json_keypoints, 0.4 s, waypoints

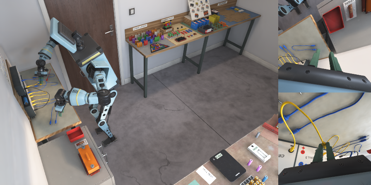R 476 -316 79, 35 45 -82, -80 60 -1, 12. L 416 376 233, 20 -16 -97, 61 79 0, 30. Base. Camera 435 1616 1432, -37 -63 -68, -85 52 -2
{"right": {"points": [434.7, -370.0, 177.3, 489.1, -325.5, 78.8, 463.9, -306.4, 78.6]}, "left": {"points": [391.9, 395.8, 349.3, 431.7, 396.4, 233.3, 401.1, 356.6, 233.5]}, "base": [0.0, 0.0, 0.000]}

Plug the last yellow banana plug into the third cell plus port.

{"right": {"points": [446.7, -353.9, 197.6, 512.0, -332.0, 98.7, 502.6, -314.0, 98.6]}, "left": {"points": [392.5, 395.1, 349.3, 432.3, 395.6, 233.4, 401.7, 355.8, 233.6]}, "base": [-0.1, -0.1, 0.000]}
